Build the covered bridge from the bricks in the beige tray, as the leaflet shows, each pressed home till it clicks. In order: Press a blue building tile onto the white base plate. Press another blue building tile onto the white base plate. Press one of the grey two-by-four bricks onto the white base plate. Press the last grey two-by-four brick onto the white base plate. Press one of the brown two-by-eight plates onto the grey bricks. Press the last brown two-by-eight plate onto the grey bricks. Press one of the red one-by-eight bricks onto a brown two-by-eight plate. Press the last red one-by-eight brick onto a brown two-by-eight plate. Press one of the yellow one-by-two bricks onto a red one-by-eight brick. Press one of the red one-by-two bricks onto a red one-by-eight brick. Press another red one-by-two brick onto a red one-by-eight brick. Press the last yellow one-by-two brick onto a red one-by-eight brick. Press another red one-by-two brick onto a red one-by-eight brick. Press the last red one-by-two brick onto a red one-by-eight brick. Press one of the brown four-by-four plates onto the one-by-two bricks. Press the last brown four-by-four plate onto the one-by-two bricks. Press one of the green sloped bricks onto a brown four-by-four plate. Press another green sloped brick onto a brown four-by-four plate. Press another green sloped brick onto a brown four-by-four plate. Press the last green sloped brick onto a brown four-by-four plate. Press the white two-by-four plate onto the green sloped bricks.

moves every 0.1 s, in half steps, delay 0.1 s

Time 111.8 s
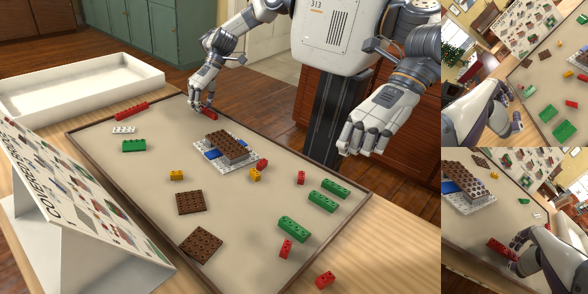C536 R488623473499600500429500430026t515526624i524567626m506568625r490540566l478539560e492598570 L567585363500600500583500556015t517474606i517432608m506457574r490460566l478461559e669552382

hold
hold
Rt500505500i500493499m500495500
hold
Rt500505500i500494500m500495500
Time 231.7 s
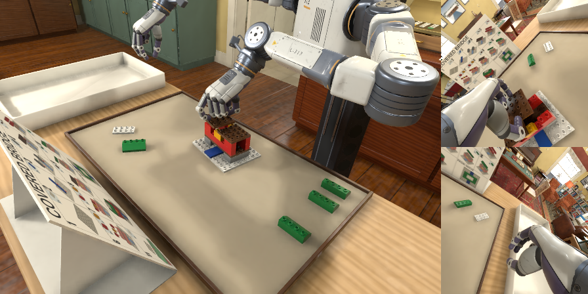C536 R443585492500600501414500449017t515530624i524563625m507563625r490540566l479539560e489543584 L502603424499600500585500553030t516484608i516422608m506455563r490457556l478458551e575557373

L502518517
L501510504
L500506500499500499500
hold
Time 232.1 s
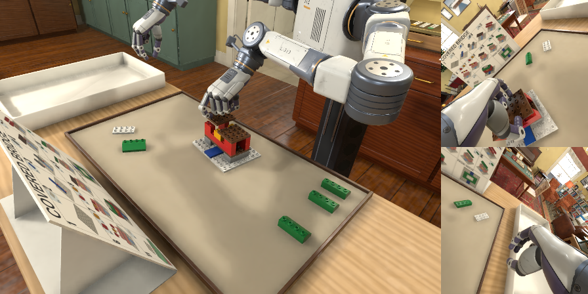C536 R443585492500600501414500449017t515530624i524563625m507563625r490540566l479539560e489543584 L502605427500600501583500556030t516484608i516422608m506455563r490457556l478458551e573559374

hold
hold
hold
L500510500
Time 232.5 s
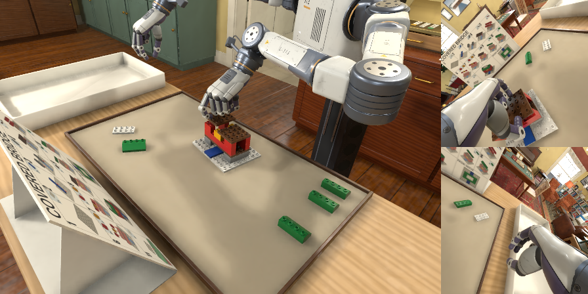C536 R443585492500600501414500449017t515530624i524563625m507563625r490540566l479539560e489543584 L502606428500600500583500556030t516484608i516422608m506455563r490457556l478458551e572559374

L500520500
L500522500
L500516500499502501500
L501510499
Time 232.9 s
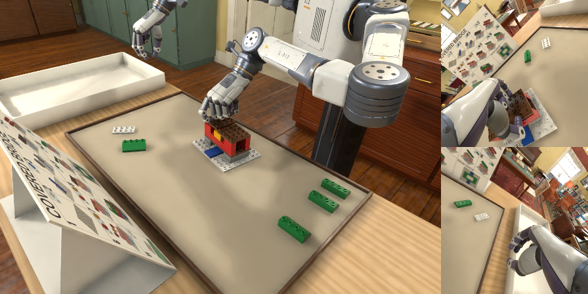C536 R443585492500600501414500449017t515530624i524563625m507563625r490540566l479539560e489543584 L502609428500600500583500556030t516484608i516422608m506455563r490457556l478458551e573560374

L503506497
L503504494
L505504493
hold
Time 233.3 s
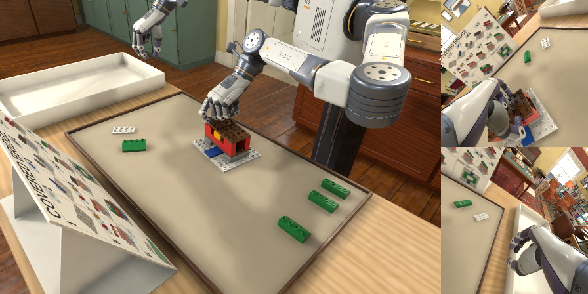C536 R443585492500600501414500449017t515530624i524563625m507563625r490540566l479539560e489543584 L502609427499600499583501556030t517484607i516422608m506455563r490457556l478458551e574560374

hold
hold
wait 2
L501512499
L501520499
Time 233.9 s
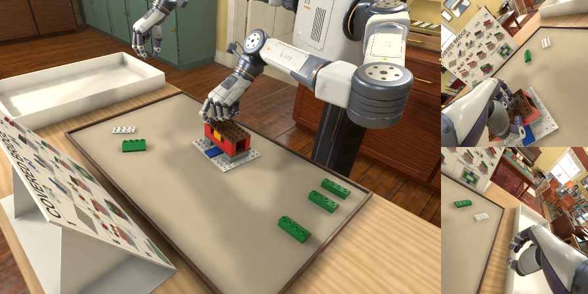C536 R443585492500600501414500449017t515530624i524563625m507563625r490540566l479539560e489543584 L503609427499600499583501556030t517484608i516422608m506455563r490457556l478458551e574560374

L501528499t499495499
L501534499
L500536497
L500538497
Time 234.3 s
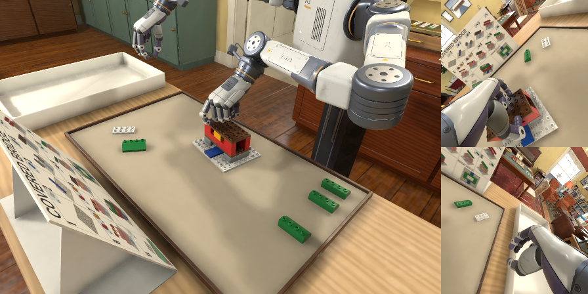C536 R444585492499600500414500449017t515530624i524563625m507563625r490540566l479539560e489543584 L503610427498600499583502556030t516483607i516421608m506455563r490457556l478458551e574561374

hold
L499534496
L499520496
L499504496
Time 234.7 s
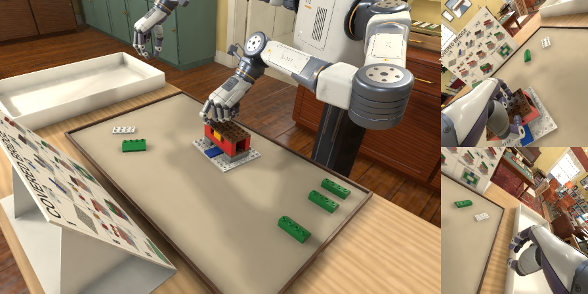C536 R444585492499600500414500449017t515530624i524563625m507563625r490540566l479539560e489544584 L503610427498600499583502556030t516483606i516421607m506455563r490457556l478458551e574562374

L500502497
L500502497
L501502499500500500500
hold
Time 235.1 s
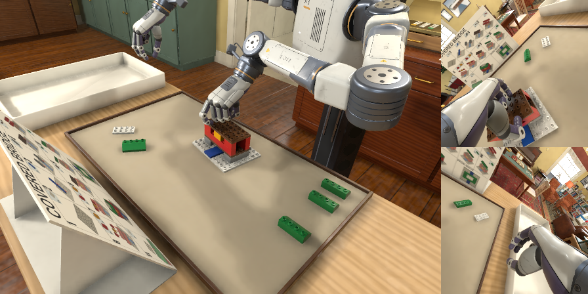C536 R443585492500600501414500449017t515530624i524563625m507563625r490540566l479539560e489544584 L503610427499600499583501556030t516484607i516422608m506455563r490457556l478458551e574561374

hold
Li500505499
L501500499t500498500i500502500
L501498499t500501500i500500501
L500496500t500503501i500497504
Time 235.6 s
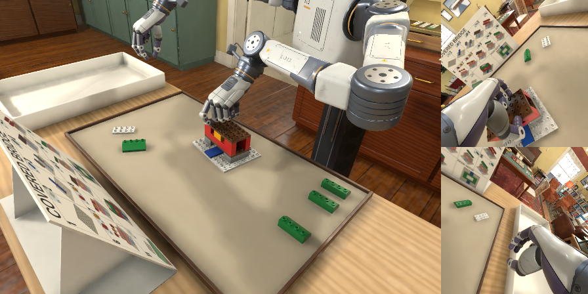C536 R443585492500600501414500449017t515530624i524563625m507563625r490540566l479539560e489543584 L503610427500600499583501556030t516484608i516422608m506455563r490457556l478458551e574561374

L500488500t499504503i499496506e499488499
L500478500i499496506e497484500
L500466500t499504502i499496504e499478496
L500460500i500500499
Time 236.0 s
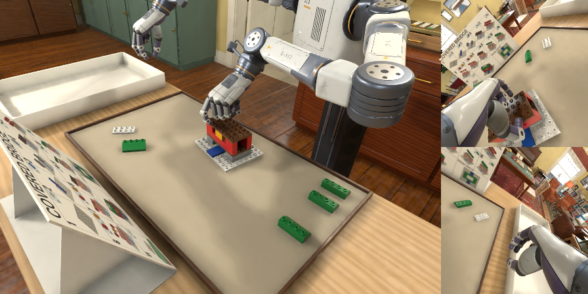C536 R443585492500600501414500449017t515530624i524563625m507563625r490540566l479539560e489543584 L503606427499600499583501556035t515487611i515418615m506455563r490457556l478458551e574559374

L500470500t499502500
hold
hold
Lt501501499
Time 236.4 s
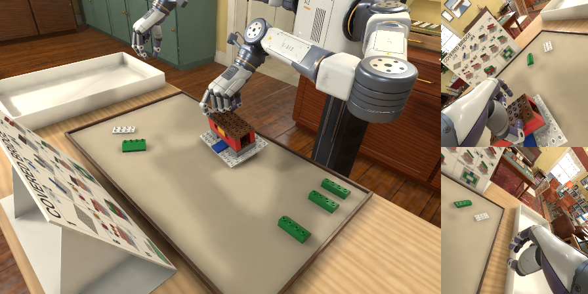C536 R443585492500600501414500449017t515530624i524563625m507563625r490540566l479539560e489544584 L503603427499600499583501556037t514489611i515419613m506455563r490457556l478458551e574557373

Lt502500499
hold
hold
hold
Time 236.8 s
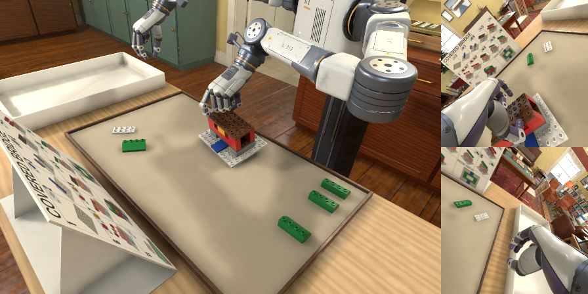C536 R443585492500600501414500449017t515530624i524563625m507563625r490540566l479539560e489544584 L503603427499600499583501556037t516489610i515419613m506455563r490457556l478458551e574557373

Lt500498498i500500498m500501503r500501502l500501502
L501500501t500493496i501510495m500501511r500503510l501503509
L503502503m500501511l501503508
L506504503t500496499i501503497
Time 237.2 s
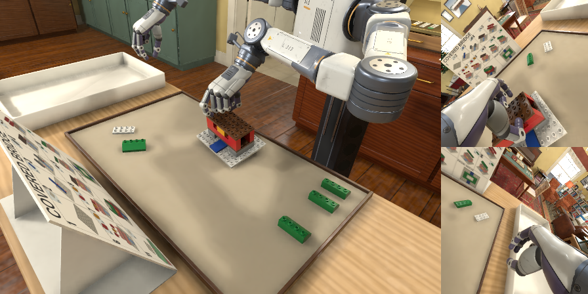C536 R443585492500600501414500449017t515530624i524563625m507563625r490540566l479539560e489544584 L503603427499600499583501556027t516484607i516427609m506457572r490460564l479461558e574557373

L507506505t500499500i501501499
L508508503t500497500i501504499m500500499
L508510503t500496499i500503500m501500500
L508510503t500495499i500503499m500500499
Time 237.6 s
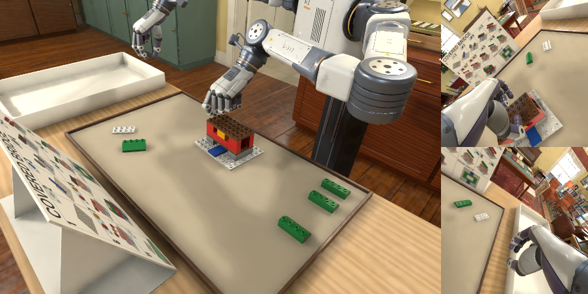C536 R443585492500600501414500449017t515530624i524563625m507563625r490540566l479539560e489544584 L504604428500600499583501556022t516480607i517430607m506457574r490460566l479461559e574558373

L510512505t501492498i501506498m500500497r500500497l500499498
L508514503t500501500i500501500m500500501r500500501l500499500
L506514503t500501501i499497501r500500501l500500501
L503514503t500502501m500500502
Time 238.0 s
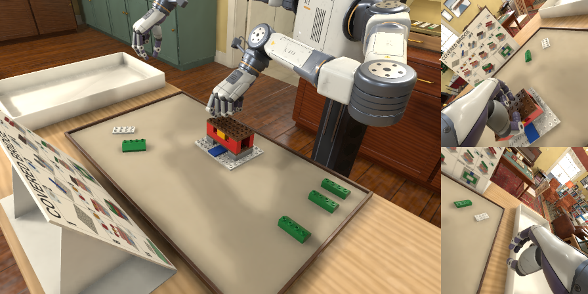C536 R443585492500600501414500449017t515530624i524563625m507563625r490540566l479539560e489544584 L506607428500600499583501556019t516478606i517431607m507457574r490460566l478461559e574559373

L503514503
L501514501
L501512501
L500508500
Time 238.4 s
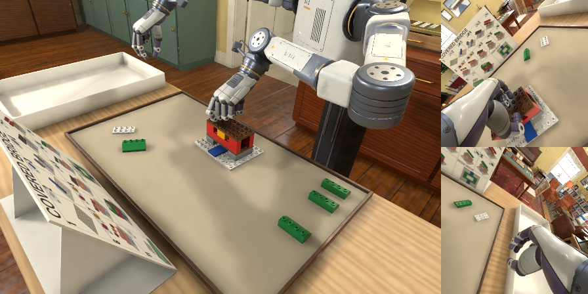C536 R443585492500600501414500449017t515530624i524563625m507563625r490540566l479539560e489544584 L506609429500600499583501556020t517477606i517429608m506457574r490460566l478461560e574560374

L501506499
L501506499
hold
hold
L500500500i500501500
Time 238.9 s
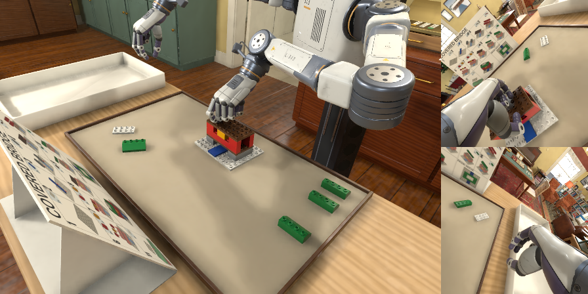C536 R443585492500600501414500449017t515530624i524563625m507563625r490540566l479539560e489544584 L506610429499600499583501556020t517477606i517428607m506457574r490460566l478461560e575561373

L500494500
L500488500t500501501
L500480500
L500474500
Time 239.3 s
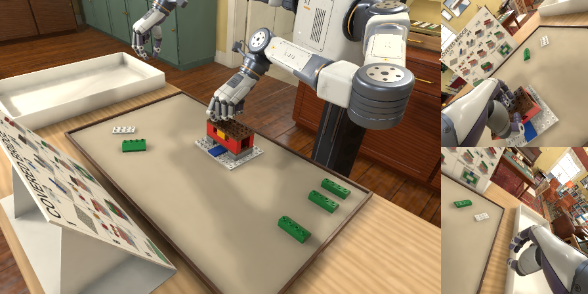C536 R443585492500600501414500449017t515530624i524563625m507563625r490540566l479539560e489544584 L507608429500600499583501556020t517478607i517429608m506457574r490460566l478461560e574560373

L500468500
L500472500
L500478500
L500486500
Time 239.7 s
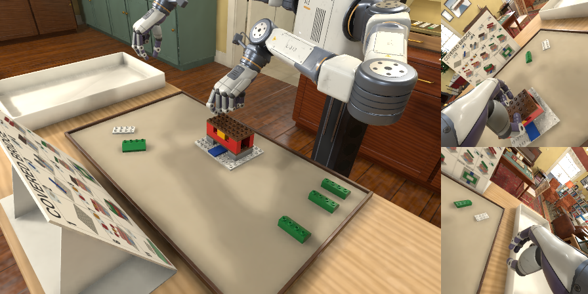C536 R443585492500600501414500449017t515530624i524563625m507563625r490540566l479539560e489544584 L507602429500600499583501556020t517478607i517429608m506457574r490460566l478461560e574558373

hold
hold
hold
L506498486500506500500t501495499i501505500
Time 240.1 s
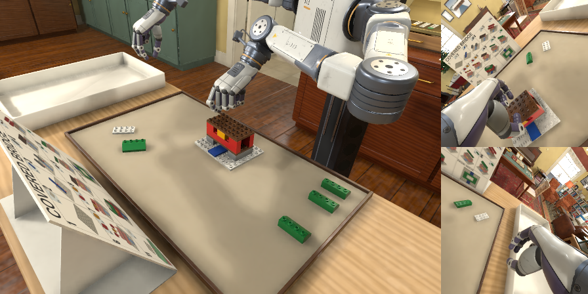C536 R443585492500600501414500449017t515530624i524563625m507563625r490540566l479539560e489544584 L507601429500600499583501556020t517478607i517429608m506457574r490460566l478461560e574557373

L513498470500516500500
L522498453500534500500i500505500e595482468
L526498445500550500500t500498500i500505500e619476468
L530498438501562499500t500498500
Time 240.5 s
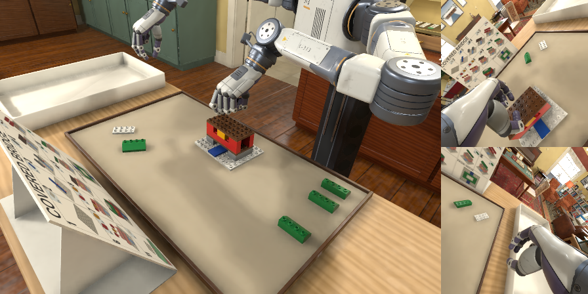C536 R443585492500600501414500449017t515530624i524563625m507563625r490540566l479539560e489543584 L510601421500600499593500538012t518473606i517435608m506457574r490460566l478461560e589554368

L530502435501568499500t500498500
L532500431501572501500t500497500
L532500431501572501500t500501500i500502500
L529500431501570501500t500498499i501504498m500500498r500500498l501500498
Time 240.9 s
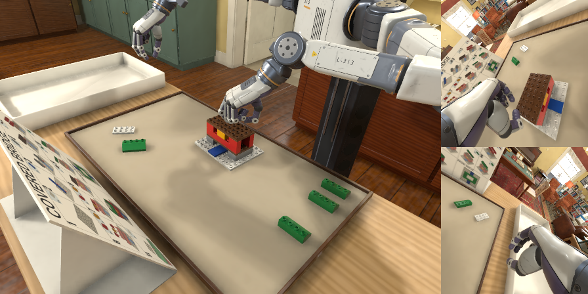C536 R443585492500600501414500449017t515530624i524563625m507563625r490540566l479539560e489543584 L516601408501600499600499491008t517470606i518438608m506457574r490460566l478461560e614551367

L528502432501568501500t500499500i500501500m500499500r499500500l501500500
L528504432500570500500t500496499i500502499m500500499r500500499l500500499
L530506432500572500500t500499501i499498501m500500501r500500501l500500501
L530510432500574500500m500500501
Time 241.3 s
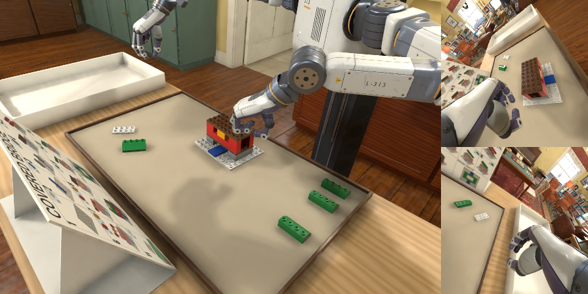C536 R443585492500600501414500449017t515530624i524563625m507563625r490540566l479539560e489543584 L522602395500600499585500447005t517468606i518440607m506457573r490460565l479461559e621550368

L530514435501574501500
L527516435501574501500i500499500
L529518434500572500500
L529518434499572499500
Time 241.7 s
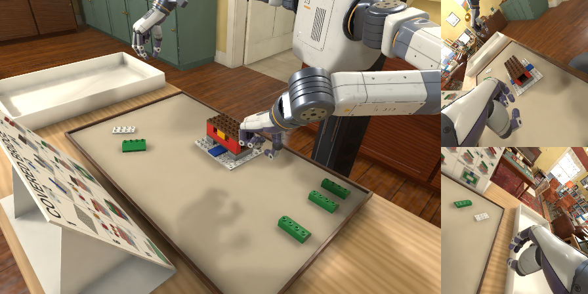C536 R443585492500600501414500449017t515530624i524563625m507563625r490540566l479539560e489543584 L528605381499600500550501413006t517468607i518438608m506456574r490460566l479461560e617551367

L530518435499572499500e446506494
L530518435499574499500
L529518434499572499500
L529518434499572499500
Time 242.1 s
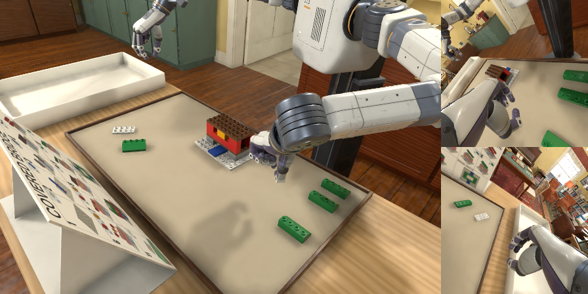C536 R443585492500600501414500449017t515530624i524563625m507563625r490540566l479539560e489543584 L534608369499600501504501400006t517468607i518438608m506456574r490460566l479461560e607553366

L529518434499572499500
L529518434496574498500
L530520435496572498500
L527522441497568497500
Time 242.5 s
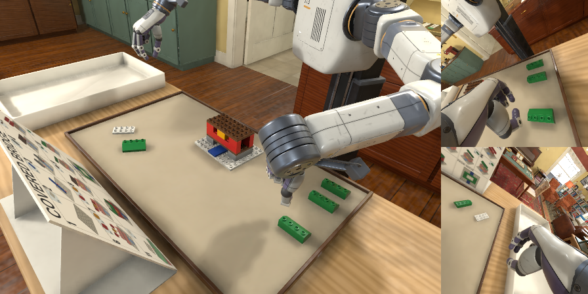C536 R443585492500600501414500449017t515530624i524563625m507563625r490540566l479539560e489543584 L540612356499600501457500410006t517468607i518438608m506456574r490460566l479461560e598555367

L524524449497560497500e466498504
L515526465496546498500e479496503
L507526483497532500500
L500522494497518500500
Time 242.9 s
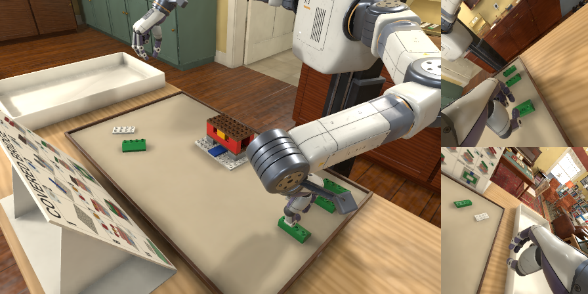C536 R443585492500600501414500449017t515530624i524563625m507563625r490540566l479539560e489543584 L543617348500600501430500429006t517468607i518438608m506456574r490460566l479461560e593555368

L500514497
L500506500
hold
hold
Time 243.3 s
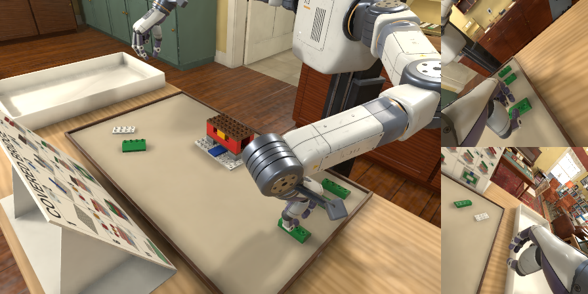C536 R443585492500600501414500449017t515530624i524563625m507563625r490540566l479539560e489543584 L543619348500600500428500431006t517468607i518438608m506456574r490460566l479461560e592556368

hold
hold
L499510499
L499520499
L499526499
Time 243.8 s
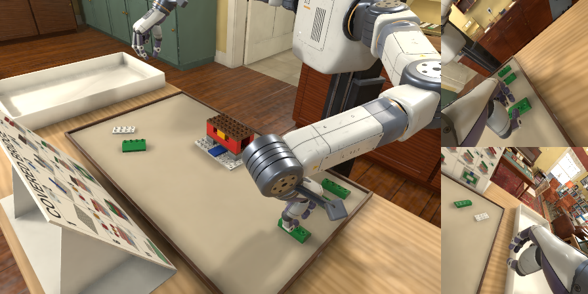C536 R443585492500600501414500449017t515530624i524563625m507563625r490540566l479539560e489543584 L543620348500600500428500431006t517468607i518438608m506456574r490460566l479461560e592556368

L500524500
L500518500
L500512500
hold
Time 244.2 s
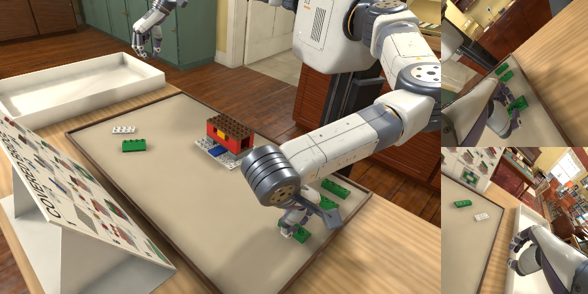C536 R443585492500600501414500449017t515530624i524563625m507563625r490540566l479539560e489543584 L543624348500600500428500431006t517468607i518438608m506456574r490460566l479461560e591558368

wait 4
L499500501
hold
hold
Lt500495500i500505500
hold
